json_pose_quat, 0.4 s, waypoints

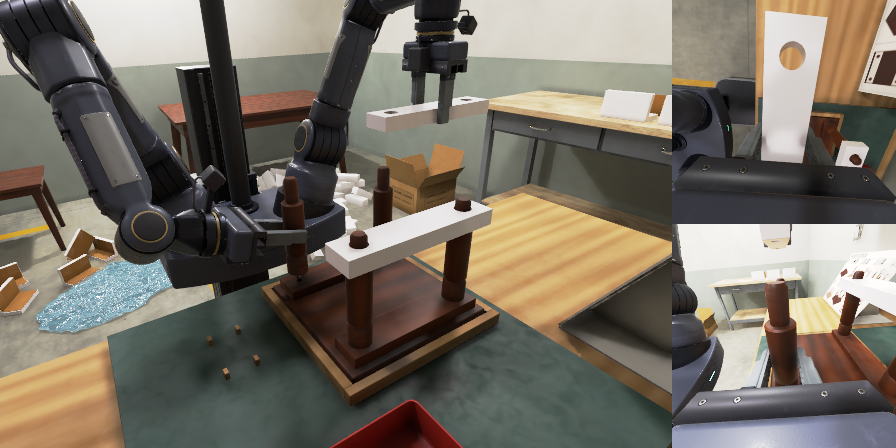R 413 -60 159, 1 96 -27, 100 -1 1, 35. L 415 233 312, 0 0 -100, 100 -1 0, 54. Base. Camera 953 -308 458, -77 47 -44, 54 84 -3
{"right": {"position": [0.413, -0.060, 0.159], "rotation": [0.426, -0.562, -0.562, -0.431], "gripper": 0.035}, "left": {"position": [0.415, 0.233, 0.312], "rotation": [0.001, -0.710, -0.704, -0.002], "gripper": 0.054}, "base": [0.000, 0.000, 0.000]}

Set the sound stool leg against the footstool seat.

{"right": {"position": [0.414, -0.060, 0.156], "rotation": [0.427, -0.566, -0.559, -0.429], "gripper": 0.024}, "left": {"position": [0.416, 0.233, 0.312], "rotation": [-0.002, -0.709, -0.705, 0.000], "gripper": 0.050}}
